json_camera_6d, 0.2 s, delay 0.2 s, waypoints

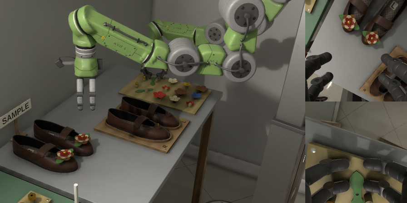R 5 -114 1965, -6 86 50, 99 10 -5, 19, tips 18 -17 130, 18 18 130, -18 18 130, -18 -18 130. L -207 -10 1275, -6 86 50, -13 -50 85, 77, tips 18 47 147, 18 -47 147, -18 -47 147, -18 47 147. Base. Camera 883, 6 -86 -50
{"right": {"position": [0.005, -0.114, 1.965], "rotation": [0.090, -0.494, 0.865, 0.994, 0.100, -0.046], "gripper": 0.019, "thumb": [0.018, -0.017, 0.130], "index": [0.018, 0.018, 0.130], "middle": [-0.018, 0.018, 0.130], "ring": [-0.018, -0.018, 0.130]}, "left": {"position": [-0.207, -0.010, 1.275], "rotation": [-0.990, 0.011, -0.142, -0.128, -0.503, 0.854], "gripper": 0.077, "thumb": [0.018, 0.047, 0.147], "index": [0.018, -0.047, 0.147], "middle": [-0.018, -0.047, 0.147], "ring": [-0.018, 0.047, 0.147]}, "base": [0.000, 0.000, 0.000]}

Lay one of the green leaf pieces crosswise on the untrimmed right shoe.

{"right": {"position": [0.007, -0.129, 1.957], "rotation": [0.082, -0.493, 0.866, 0.995, 0.090, -0.044], "gripper": 0.011, "thumb": [0.018, -0.015, 0.129], "index": [0.018, 0.013, 0.128], "middle": [-0.018, 0.013, 0.128], "ring": [-0.018, -0.013, 0.128]}, "left": {"position": [-0.206, -0.010, 1.275], "rotation": [-0.990, 0.009, -0.137, -0.123, -0.502, 0.856], "gripper": 0.078, "thumb": [0.018, 0.047, 0.147], "index": [0.018, -0.048, 0.147], "middle": [-0.018, -0.047, 0.147], "ring": [-0.018, 0.046, 0.147]}, "base": [0.000, 0.000, -0.001]}
